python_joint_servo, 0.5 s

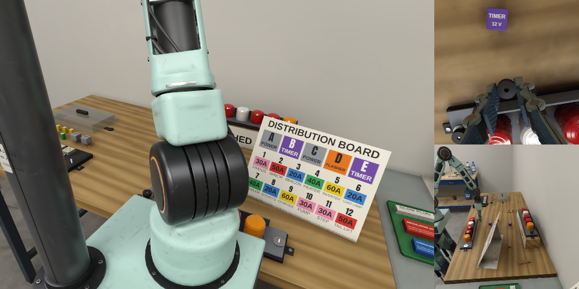R joints -47 28 -23 128 24 28 0, 362 166 75, 0 0 -100, 8 -100 0, 24. Torso joints 435. Base. Camera -225 -112 558, 82 28 -49, 36 -93 8
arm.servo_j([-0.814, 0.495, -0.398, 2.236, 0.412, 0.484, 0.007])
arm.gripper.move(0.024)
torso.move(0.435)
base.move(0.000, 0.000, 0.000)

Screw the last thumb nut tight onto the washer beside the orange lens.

arm.servo_j([-0.628, 0.315, -0.393, 2.389, 0.252, 0.486, -0.397])
arm.gripper.move(0.020)
